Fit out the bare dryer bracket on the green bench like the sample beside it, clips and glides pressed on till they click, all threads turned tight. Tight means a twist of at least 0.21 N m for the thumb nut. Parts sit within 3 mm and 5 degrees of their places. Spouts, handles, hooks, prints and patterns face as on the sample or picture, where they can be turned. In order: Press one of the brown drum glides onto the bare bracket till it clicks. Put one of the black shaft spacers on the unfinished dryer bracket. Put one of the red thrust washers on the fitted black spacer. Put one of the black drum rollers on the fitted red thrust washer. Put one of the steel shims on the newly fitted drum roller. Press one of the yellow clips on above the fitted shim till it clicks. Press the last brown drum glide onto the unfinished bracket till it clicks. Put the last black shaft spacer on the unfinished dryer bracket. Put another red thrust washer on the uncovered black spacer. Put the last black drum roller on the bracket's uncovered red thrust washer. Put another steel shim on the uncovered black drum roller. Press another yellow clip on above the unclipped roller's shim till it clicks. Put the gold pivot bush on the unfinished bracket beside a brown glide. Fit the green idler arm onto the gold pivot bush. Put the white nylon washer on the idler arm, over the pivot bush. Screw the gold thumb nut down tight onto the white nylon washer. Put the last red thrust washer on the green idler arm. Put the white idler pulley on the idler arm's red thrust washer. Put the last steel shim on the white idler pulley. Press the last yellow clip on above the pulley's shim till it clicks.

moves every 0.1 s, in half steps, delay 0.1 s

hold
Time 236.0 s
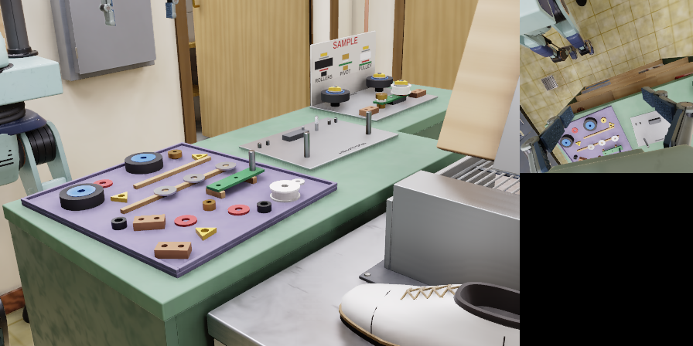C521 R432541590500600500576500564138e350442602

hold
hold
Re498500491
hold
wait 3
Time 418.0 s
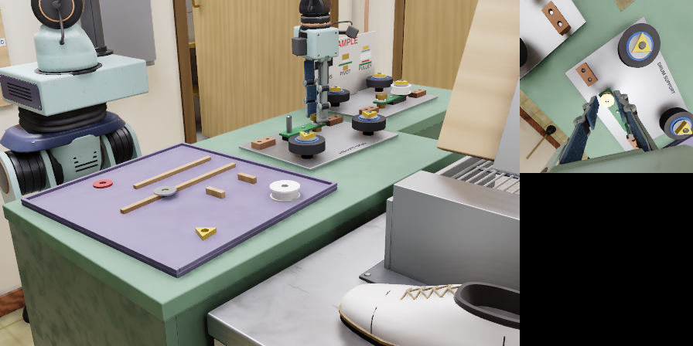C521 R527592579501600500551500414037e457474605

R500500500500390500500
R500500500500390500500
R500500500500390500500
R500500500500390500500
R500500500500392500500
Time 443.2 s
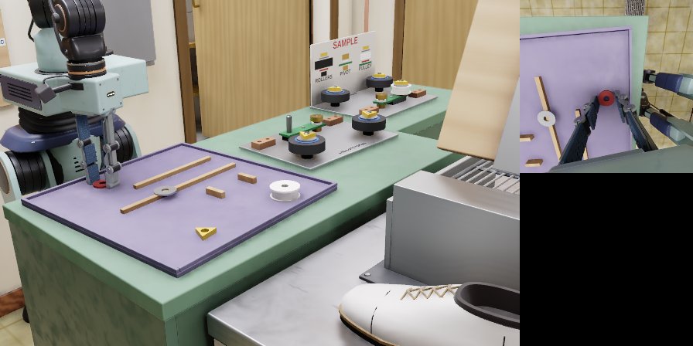C521 R423598507500600500413500550035e395454545

hold
hold
R500504500500500500494
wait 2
R500484500
R501460502500502500500
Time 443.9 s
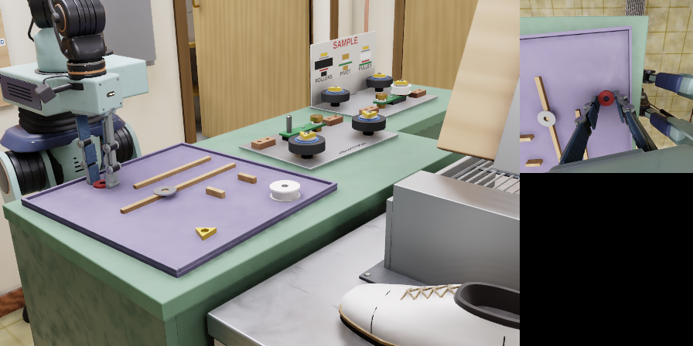C521 R423598507500600500413500550033e395454545

R510430508500510500500
R525418518502518499500
R550430532502524499500
R572456545501526502500
R586478553501526502500
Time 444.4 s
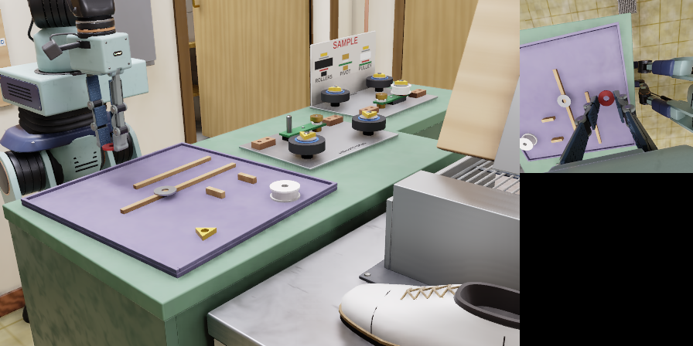C521 R431581512501600500422500562033e394447559

R587494554502524499500
R588500556501526497500
R589502558501526497500
R588502556502526499500
R588500556502526499500
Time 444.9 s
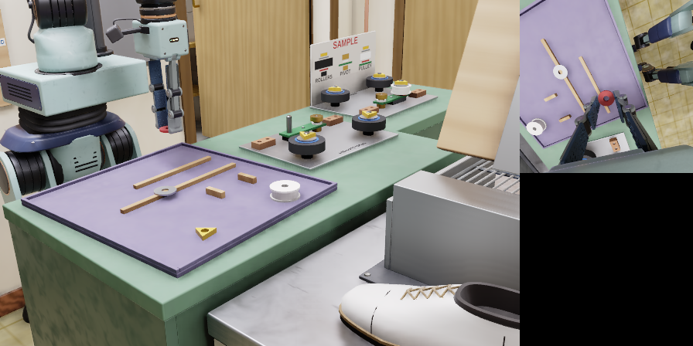C521 R455579528500600500439500579033e404446564

R587500557500526500500
R588500556499526498500
R588500556501526497500
R588500556502526499500
R588500556502526499500
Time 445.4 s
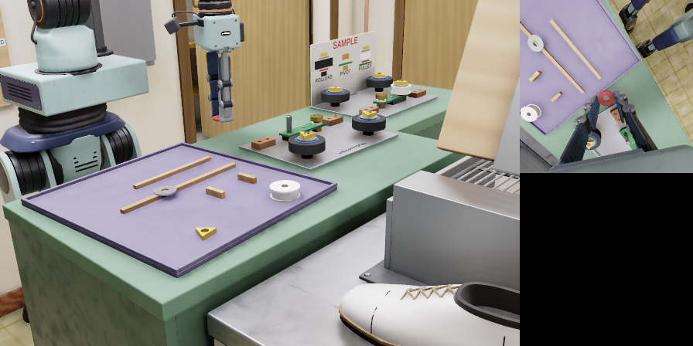C521 R479579543500600500460500592033e416449565

R588500556501526497500
R588500556499526498500
R585502554500526500500
R577506549501526497500
R565508540501524497500
